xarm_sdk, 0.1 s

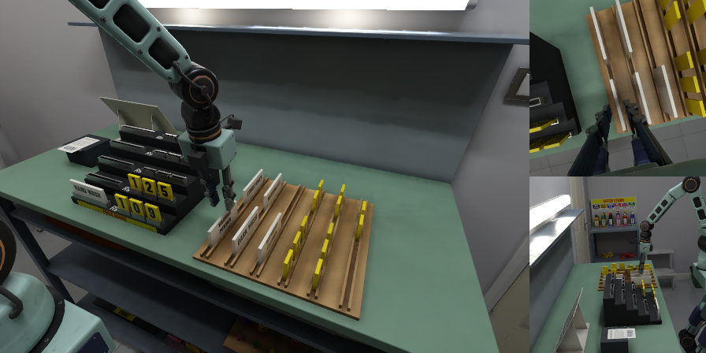R 426 -101 118, 16 -1 -99, -1 -100 1, 30. Base. Camera -7 -391 505, 78 32 -53, 39 -92 1
arm.set_servo_cartesian([425.9, -101.4, 118.0, 179.4, -9.4, -0.4])
arm.set_gripper_position(184)
base.move(0.0, 0.0, 0.0)

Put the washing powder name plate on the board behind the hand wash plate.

arm.set_servo_cartesian([426.1, -102.5, 110.9, 179.3, -9.5, -0.2])
base.move(-0.1, -0.1, 0.0)
